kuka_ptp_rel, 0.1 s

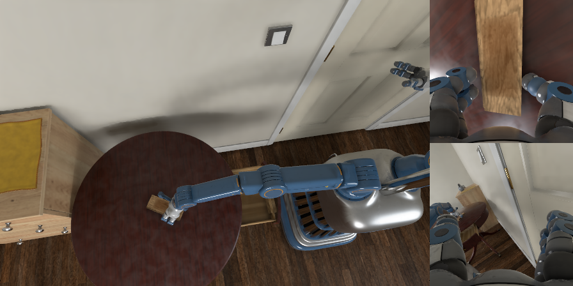R joints 3 7 -19 134 79 73 -32, 392 -114 1056, 39 92 -7, 82 -38 -43, 115, tips 0 -72 116, 15 70 117, -15 70 117. L joints 83 61 -19 27 15 50 59, 53 897 766, -3 39 -92, 85 -47 -23, 59, tips 0 39 113, 14 -41 116, -15 -45 115. Torso joints 70. Camera -98 735 1890, 36 -6 -93, -16 -99 0

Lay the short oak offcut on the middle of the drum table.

L: PTP_REL {A1 -0.02, A2 -0.04, A3 -0.01, A4 0.08, A5 -0.01, A6 -0.03, A7 0.00}
L: GRIP(81.2)
L: SET_thumb({thumb_x 0.0, thumb_y 3.4, thumb_z 0.0})
L: SET_index({index_x 0.6, index_y -1.2, index_z 0.2})
